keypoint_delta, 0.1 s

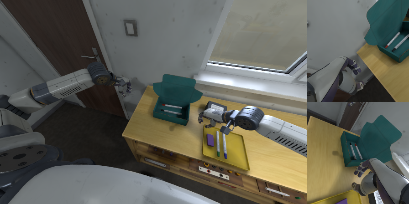R 292 526 293, -2 100 2, -54 -3 84, 23, tips 15 27 124, 24 66 125, 6 66 125, -10 40 66, -22 39 59. L -167 439 455, 0 100 0, -45 0 -89, 26, tips 15 -26 124, 23 -67 125, 6 -68 125, -10 -40 66, -22 -39 59. Base. Camera 629, 0 75 66, 100 0 0

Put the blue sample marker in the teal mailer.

R535510476506500501489500499t500499500i500500500m500501500r500500500l500499500 L500500500502500504498500496t500499500i500501500m500500500r500500500l500500500
